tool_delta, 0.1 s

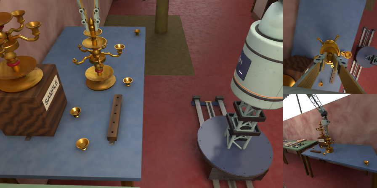R -235 443 978, 0 100 0, 100 0 8, 27. Base. Camera 784, 0 67 74, 100 0 0

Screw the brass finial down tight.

R500500500500500539473 B500500500
